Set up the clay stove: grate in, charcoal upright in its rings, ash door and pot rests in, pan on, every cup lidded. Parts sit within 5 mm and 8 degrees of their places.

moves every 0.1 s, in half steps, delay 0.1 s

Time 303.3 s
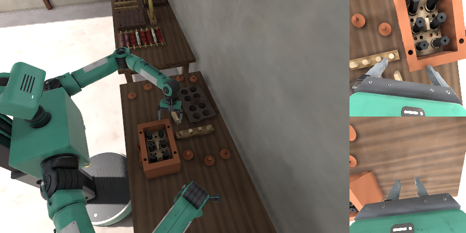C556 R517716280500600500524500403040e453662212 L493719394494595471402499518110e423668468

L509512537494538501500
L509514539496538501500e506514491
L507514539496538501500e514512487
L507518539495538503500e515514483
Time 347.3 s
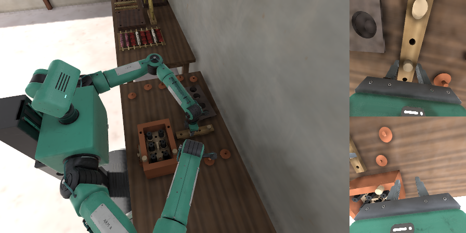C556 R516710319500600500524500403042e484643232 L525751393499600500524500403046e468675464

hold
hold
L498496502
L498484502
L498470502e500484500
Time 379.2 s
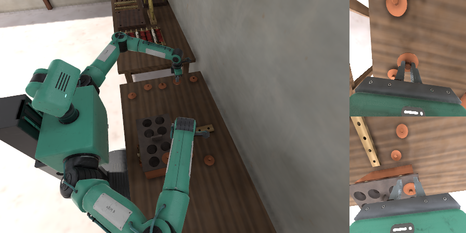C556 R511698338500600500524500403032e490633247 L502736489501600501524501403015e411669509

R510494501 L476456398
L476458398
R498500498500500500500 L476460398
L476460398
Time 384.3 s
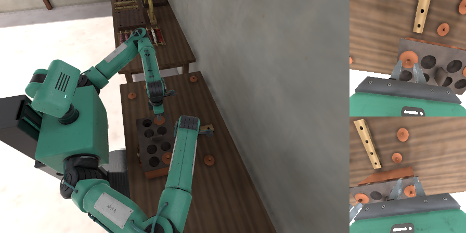C556 R512698338500600500524500403032e491633248 L477704391500600500524500403038e450645480

L471512590
L468524602
L468534604500500500500
L468538602
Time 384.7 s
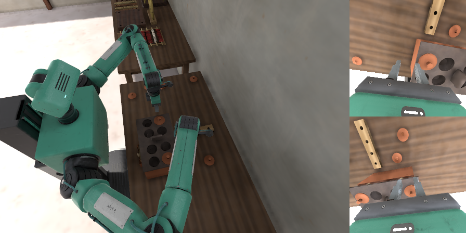C556 R512698339500600500524500403032e491633248 L472706409500600500524500403040e435649494

L468540602
L468538602e392540552
L468538602e388538543
L468538602e389538533
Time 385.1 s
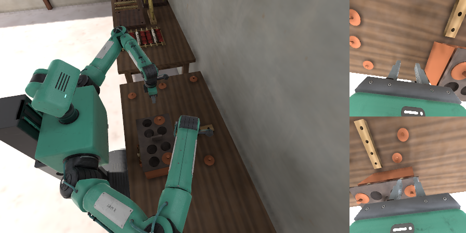C556 R512698339500600500524500403032e491633248 L464716434500600500524500403040e406661510

L468538600e390534525
L468538600
L470536602
L470536602
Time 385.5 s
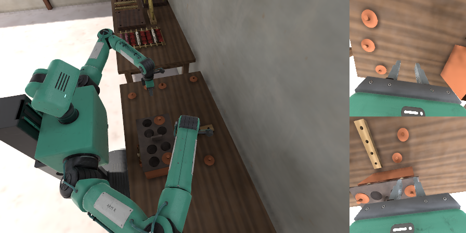C556 R512698339500600500524500403032e491633248 L458725456500600499524499403040e382669514

L468538600
L468538600
L470538600
L470536598
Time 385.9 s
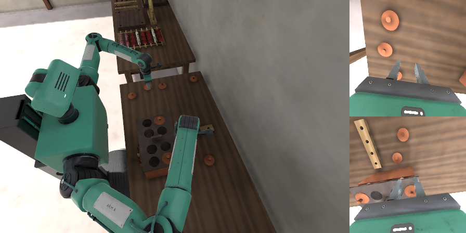C556 R512698339500600500524500403032e491633248 L451733478500600499524499403040e363674512

L473534584
L479530567
L487526539
L493522517
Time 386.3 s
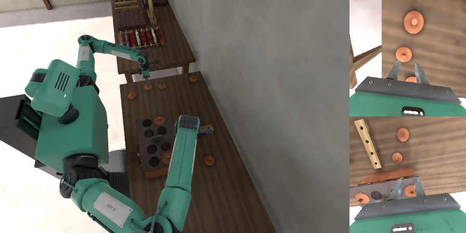C556 R512698339500600500524500403032e491633248 L447740494500600499524499403040e355675511

L498514504
L500508498
hold
hold
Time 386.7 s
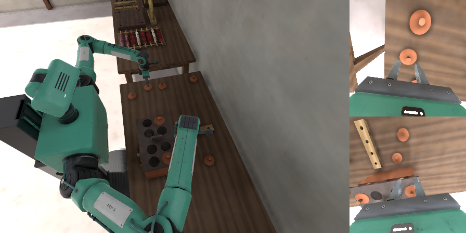C556 R512698339500600500524500403032e491633248 L446744497500600500524500403040e355675510

L498498498
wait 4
L500496496
hold
hold
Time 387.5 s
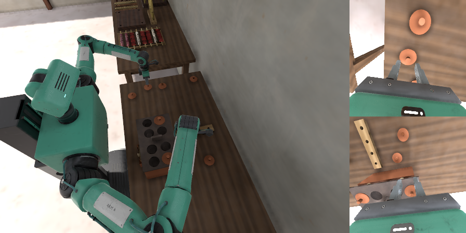C556 R512698339500600500524500403032e491633248 L446744496500600500524500403040e355675510

hold
L498508496
L500518496
L500532496
L500540496
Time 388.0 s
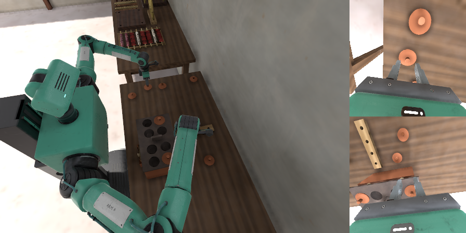C556 R512698339500600500524500403032e491633248 L446747496500600500524500403040e356675511

L498536498
L498524498
L498512498
hold
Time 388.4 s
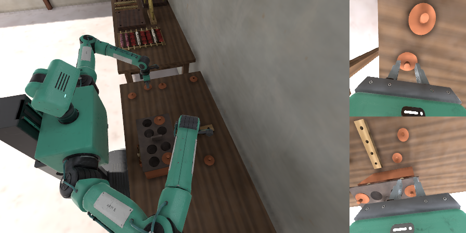C556 R512698339500600500524500403032e491633248 L446754496500600500524500403040e357675511

hold
L500496500502500498466
hold
L498498498500500500500
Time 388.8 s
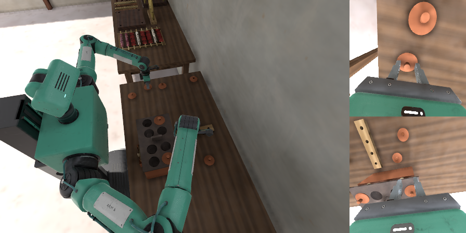C556 R512698339500600500524500403032e491633248 L447755496501600500524500403019e357675511

hold
R500502498500500500508 L498496498
R508510499 L498484496
R520522502 L501468492
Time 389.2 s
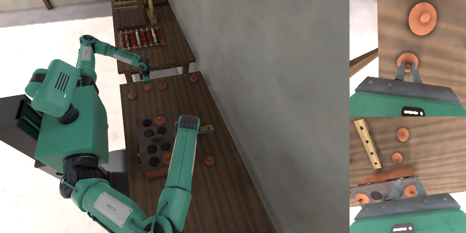C556 R512698339500600500524500403040e491633248 L446755496500600500524500403015e357675511

R538542507 L504452470
R555562510e528530528 L506442446
R567576513e531534535 L508442422
R571580514e533540539 L511446407
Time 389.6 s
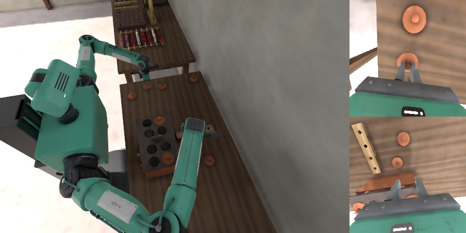C556 R520707341500600500524500403040e495638252 L447746490500600500524500403015e357675511

R573580514e531542539 L512450401
R573580514 L512450399
R573580514e518528527 L510452398e572480508
R571580514e528552546 L510452398498500500500
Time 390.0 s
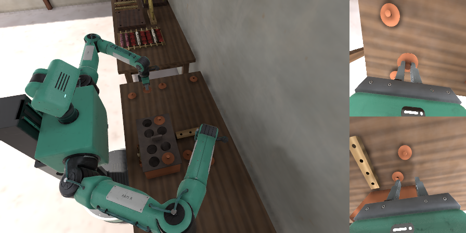C556 R536724344499600500525500403040e502647260 L450735470500600501524501403015e368674513

R561568513e525554542 L512450399
R545558510 L512452399
R528540504 L512450399
R510528501 L510450398e612456481
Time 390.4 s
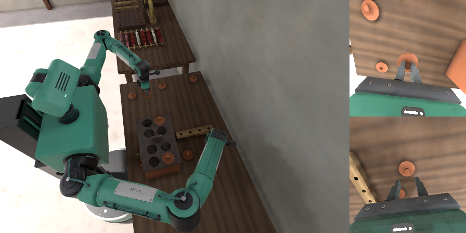C556 R549740347499600500524500403040e507656269 L452725449500600501524500403015e386668514

R502516498 L510450398
R500508498 L512450399
R498504498 L512452399
L512452399
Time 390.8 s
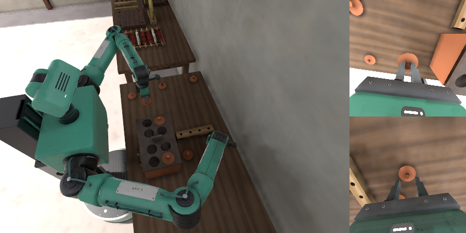C556 R551744348500600500524500403040e507659270 L455715427501600501524501403015e410658508

L512456397e608446434
L512460397e600446428
L510466396e594452421
L510474400e585462420
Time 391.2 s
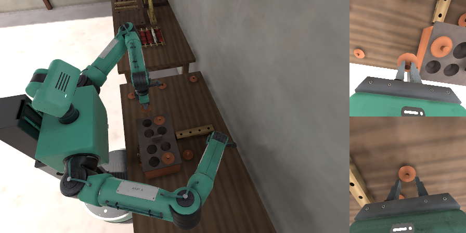C556 R551745348500600500524500403040e507659270 L458705405501600501524501403015e433646494

L508482418
L505490440
L503500464
L501510482
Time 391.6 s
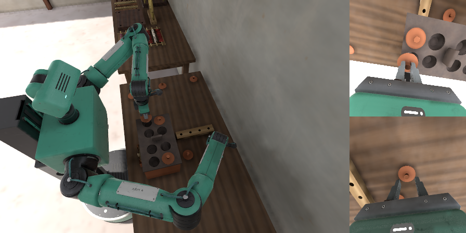C556 R551745347500600500524500403040e507659270 L460702387500600501524501403015e448639479

L498512494
L498508500
L498504500
hold
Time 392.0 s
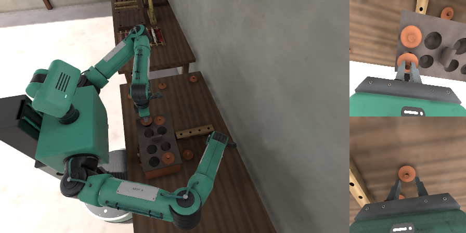C556 R551745347500600500524500403040e507659270 L460704385501600500524500403015e451640477

hold
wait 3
L498498502
L498500504
hold
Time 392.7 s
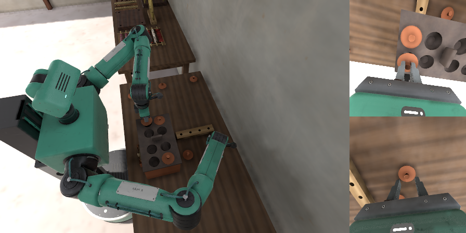C556 R551745347500600500524500403040e507659270 L460704385501600500524500403015e451640477

hold
hold
R498508502 L496506500
R498518504 L496516500
R498532504 L498522500
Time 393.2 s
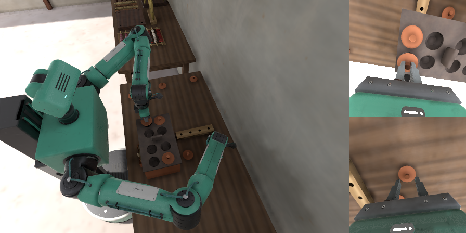C556 R551746348500600500524500403040e507659270 L460705385501600500524500403015e451641477

R500540504500500498500 L498522500
R498536502 L498518500
R498524500 L498516500
R498510500
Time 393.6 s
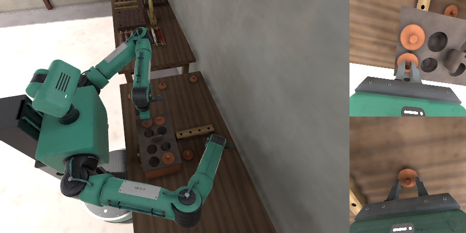C556 R551754348500600500524500403040e508664272 L460710386501600500524500403015e452644477

hold
hold
R498498500500500500466 L496502500500500500517
hold
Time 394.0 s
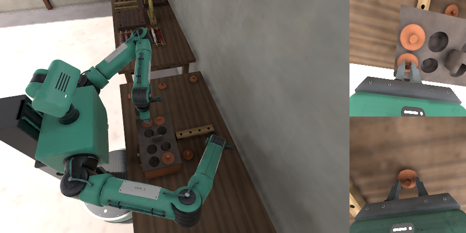C556 R551755348500600500524500403040e508664272 L460711386501600500524500403015e452644477

hold
hold
R498494500 L498496500
R498482500 L500484500
R494466500 L500470502
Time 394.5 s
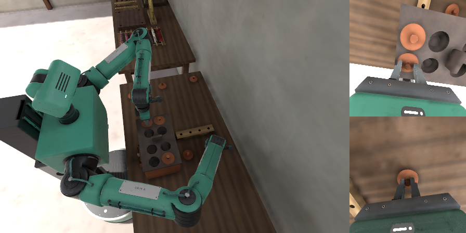C556 R551755348500600500524500403015e508664272 L460711385500600500524500403032e452644477

R478440498 L500462506
R458418499e489450483 L505464512500500500508
R442410499 L517480535
R430410498 L531498565
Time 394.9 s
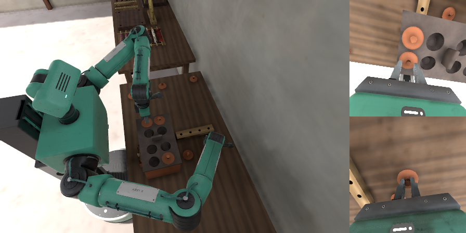C556 R547743348501600500524500403015e507657269 L461704387500600500524500403034e450641478

R426412500 L537516587e443532566
R424410500 L538524599
R424410498 L536528603
R424410498e475452480 L532530605
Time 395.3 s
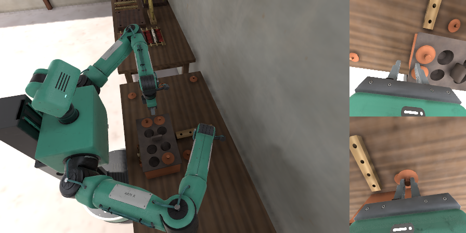C556 R532725348501600500525500403015e502646262 L469706404500600500524500403040e438647491

R420414498e475452484 L522532606
R412422497e475456484 L510536607
R404434496e475460484 L498538606
R396448498e479466490 L488538605
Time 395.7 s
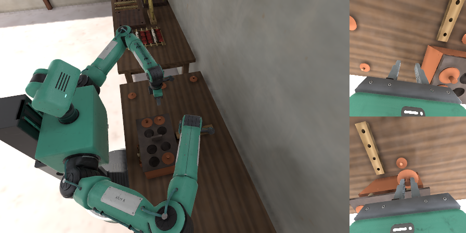C556 R515707347501600500524500403015e496635257 L474714427500600499524499403040e421657504

R390464497e481470492 L472538600
R388478497e484472497 L456540595
R386492497e490476503 L439538583
R390504495e493480509 L426536574
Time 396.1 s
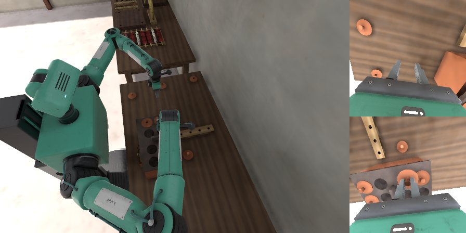C556 R492699347501600500524500403015e491628255 L468723449500600499524499403040e400665512

R408512497e497484514 L415536565
R432514497e501490516 L407536557
R458516499e507498513 L402530544
R478516498502500502500e507504509 L397528534
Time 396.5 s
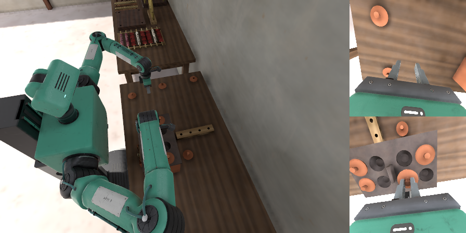C556 R473701346501600500524499403015e490624257 L451731464500600499524499403040e372672513

R492514497e504504504 L393526528
R496510496e502504504 L396526526
L408524523
L428522518
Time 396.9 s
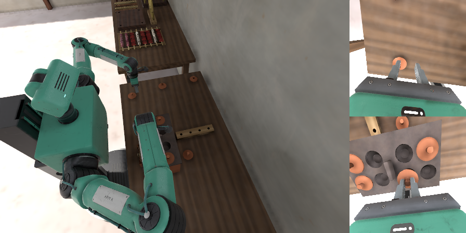C556 R470704346500600500524500403015e491624258 L426738472501600500524499403040e336679503

R500500498 L455522511
L480522504
L492516499
L498510500
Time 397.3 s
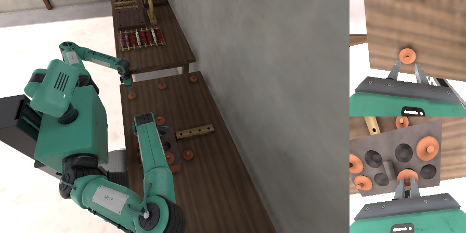C556 R470704346500600500524500403015e491625258 L418743474500600500524500403040e329679499

hold
R498498498
hold
L498498498
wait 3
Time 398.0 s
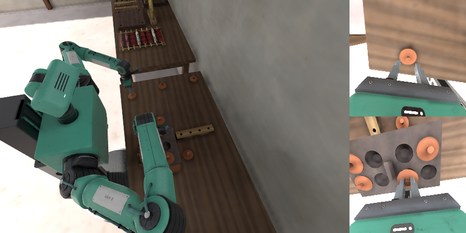C556 R470704346500600500524500403015e491625258 L418744474500600500524500403040e329679499

hold
R498498496 L500498496
Le504504502
hold
L498496498
R500500498
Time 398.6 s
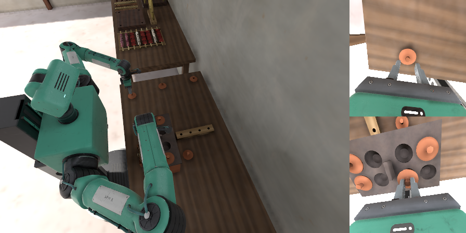C556 R470704346500600500524500403015e491625258 L418744474500600500524500403040e329679499

L500500498
R498508496 L500508498
R496516496 L500518498
R496522496 L500532498
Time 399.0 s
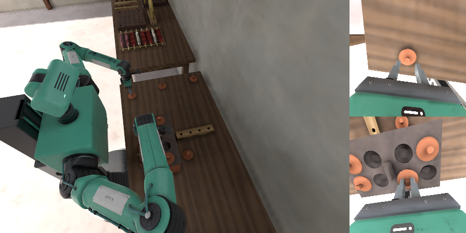C556 R470706345500600500524500403015e491625258 L418746474500600500524500403040e329679499

R498522496 L500542498
R498520498 L498538500502500500500e515498507
R498516498 L498526498e508506505
R498508498 Le506504502
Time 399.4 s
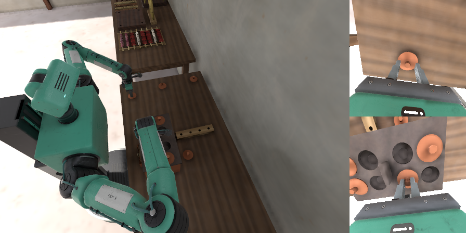C556 R470711345500600500524500403015e493627259 L418754474500600500524500403040e331678501

L500500498
hold
R498502498500502500517 L498498498500500500466
L498498498
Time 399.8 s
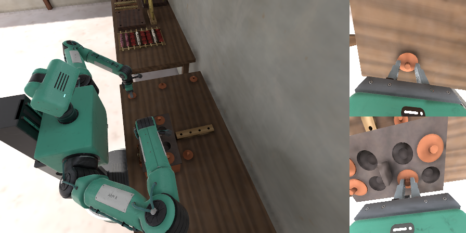C556 R470711345500600500524500403015e493628260 L418755474500600500524501403040e332678501

R498500498500500500500
hold
R498496498 L500496498
R498486498 L500484498
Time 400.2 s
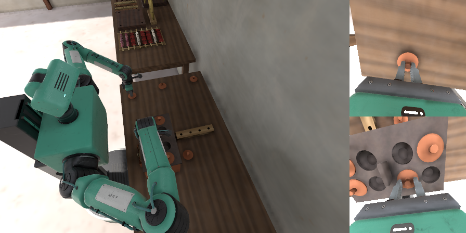C556 R470711345500600500524500403032e493628260 L418755474500600500524500403015e332679501

R500472496 L504468494
R502462494 L522452480
R509462491 L543442465
R530474480e485500467 L564442453
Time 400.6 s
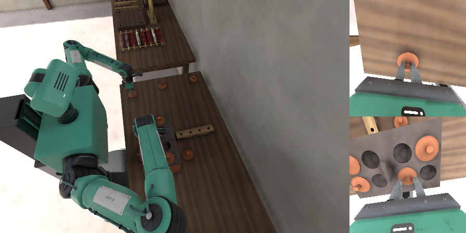C556 R471704345500600500524500403032e491626257 L423746470500600501524501403015e338678504

R551488466e484514451 L577446444
R570494451e483530436 L581448436
R583494440e479536430 L579448434
R589494437e477536434 L576448432
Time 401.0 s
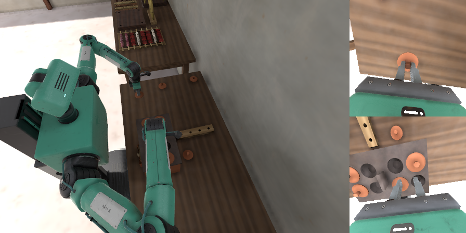C556 R483702337500600500524500403032e488629247 L438736459500600501524501403015e359675511

R589494439e480534446 L570448429
R589494441e482530454 L562448425
R589492441 L556446420
R589492439 L553444416498500500500
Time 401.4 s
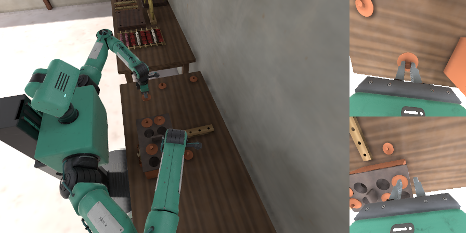C556 R502701325500600500524501403032e483636235 L453725444500600501524501403015e388667513

R589492439 L547444413e619450465
R589492441 L539444409e612444459
R589492441 L531446408e604448452
R589492441498500498500 L523446406e599452446
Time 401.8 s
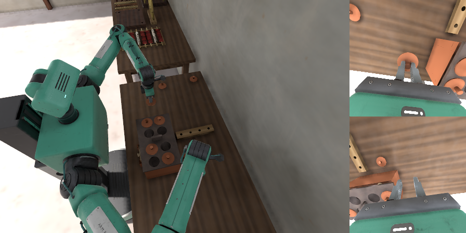C556 R522700312499600500524501403032e481642228 L463713425500600501524501403015e414656506

R589492443 L520446403e593450439
R582492446 L516448401e588450433
R574494452 L512452401e582454426
R553494464 L504466396e581460420
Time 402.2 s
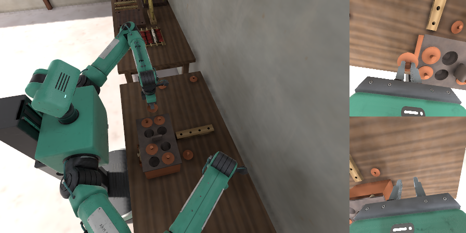C556 R541699299499600500524500403032e481644227 L467702404500600501524501403015e434645493

R532494478 L499478392e577464414
R513496493 L490492393e573472409
R502498500 L486502399e565480411
L485508417e550488426
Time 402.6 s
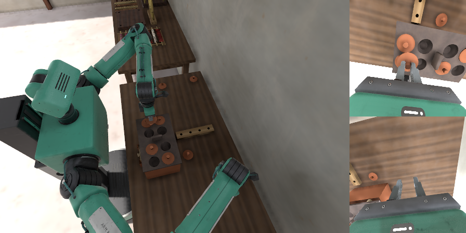C556 R548698295500600500524500403032e482645228 L467699380500600501524501403015e451636474

L487514441e536498445
L491516467e522504470
L493518485
L496514496
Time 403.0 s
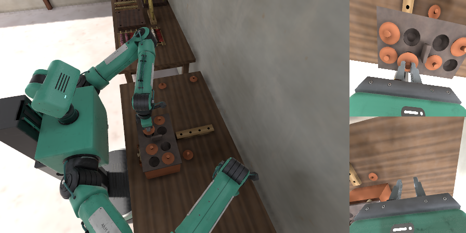C556 R547698295500600500524500403032e482644228 L465702369500600501524501403015e460634461

L498510500
L498504502
hold
hold
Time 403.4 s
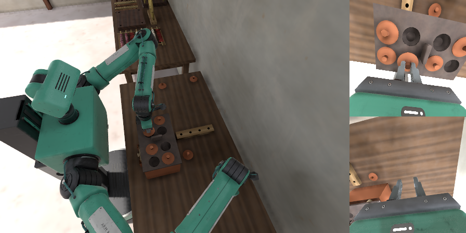C556 R547698295500600500524500403032e482644228 L465704368500600500524500403015e461636460

hold
hold
R498496504 L498500506
hold
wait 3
